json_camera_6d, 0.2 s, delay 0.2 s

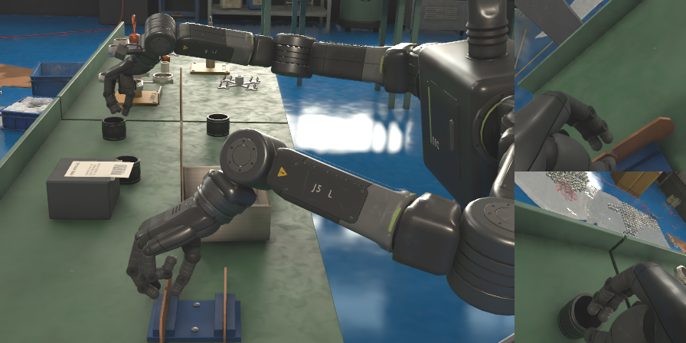R -322 -148 1625, -8 91 40, -82 -29 49, 13, tips 15 33 125, 24 61 125, 7 61 125, -10 40 66, -21 39 59. L -123 153 924, -9 93 37, 100 7 7, 13, tips 15 -32 124, 24 -60 125, 6 -61 125, -10 -40 66, -21 -39 60. Base. Camera 548, 3 -93 -37
{"right": {"position": [-0.322, -0.148, 1.625], "rotation": [-0.563, 0.293, -0.773, -0.822, -0.292, 0.489], "gripper": 0.013, "thumb": [0.015, 0.033, 0.125], "index": [0.024, 0.061, 0.125], "middle": [0.007, 0.061, 0.125], "ring": [-0.010, 0.040, 0.066], "little": [-0.021, 0.039, 0.059]}, "left": {"position": [-0.123, 0.153, 0.924], "rotation": [-0.035, -0.371, 0.928, 0.995, 0.072, 0.066], "gripper": 0.013, "thumb": [0.015, -0.032, 0.124], "index": [0.024, -0.060, 0.125], "middle": [0.006, -0.061, 0.125], "ring": [-0.010, -0.040, 0.066], "little": [-0.021, -0.039, 0.060]}, "base": [0.000, 0.000, 0.000]}

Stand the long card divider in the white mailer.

{"right": {"position": [-0.322, -0.148, 1.625], "rotation": [-0.563, 0.293, -0.773, -0.822, -0.292, 0.489], "gripper": 0.013, "thumb": [0.015, 0.034, 0.124], "index": [0.024, 0.061, 0.125], "middle": [0.006, 0.061, 0.125], "ring": [-0.010, 0.040, 0.066], "little": [-0.021, 0.039, 0.060]}, "left": {"position": [-0.123, 0.172, 0.931], "rotation": [-0.035, -0.371, 0.928, 0.995, 0.072, 0.067], "gripper": 0.013, "thumb": [0.015, -0.032, 0.124], "index": [0.024, -0.061, 0.125], "middle": [0.006, -0.061, 0.125], "ring": [-0.010, -0.040, 0.066], "little": [-0.021, -0.039, 0.060]}, "base": [0.000, 0.000, 0.000]}
